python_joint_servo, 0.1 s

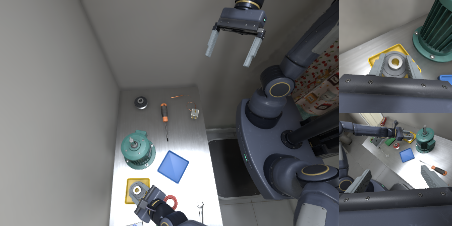R joints 17 -19 16 100 29 77 136, 344 -152 431, 35 66 -67, 68 -67 -29, 110. L joints 19 53 13 87 71 16 53, 665 159 42, 63 -51 -58, -63 -77 -1, 44. Torso joints 526. Camera 533 198 785, -3 -46 -89, -100 7 0
right.servo_j([0.291, -0.334, 0.285, 1.745, 0.505, 1.345, 2.377])
right.gripper.move(0.110)
left.servo_j([0.335, 0.917, 0.231, 1.522, 1.246, 0.275, 0.919])
left.gripper.move(0.044)
torso.move(0.526)

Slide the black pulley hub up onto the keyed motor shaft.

left.servo_j([0.328, 0.901, 0.223, 1.530, 1.241, 0.279, 0.933])
